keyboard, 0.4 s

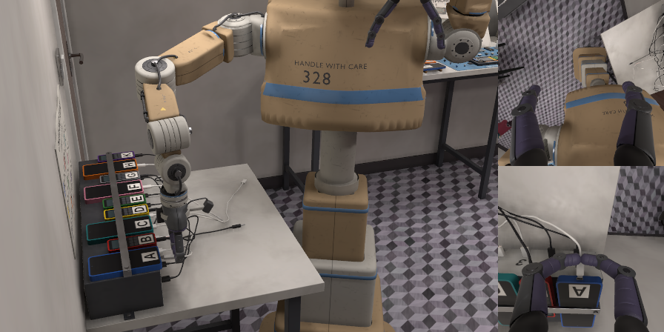R -178 772 1099, -3 100 -1, 27 0 -96, 0, tips 0 -8 130, 0 7 131. L 327 311 1219, 0 100 0, -99 0 15, 126, tips 0 75 146, 0 -74 147. Base. Camera 870, -1 44 90, 100 2 0

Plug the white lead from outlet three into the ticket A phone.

R> a6 r5 s2 thumb 0 2 -1 index 0 -4 -3 L> d1
